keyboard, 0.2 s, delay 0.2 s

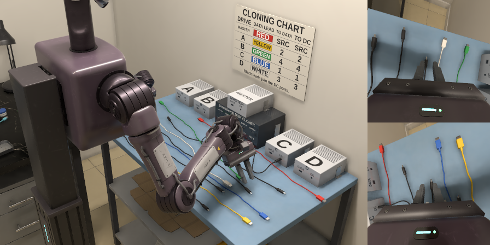R 217 933 1167, 35 90 -26, -85 20 -48, 21. L -201 933 1681, -13 89 43, 74 -20 65, 21. Base. Camera 995, -1 52 86, 100 1 0

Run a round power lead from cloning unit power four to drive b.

R> d1 f13 k2 j3 L> d1 f13 k2 j3
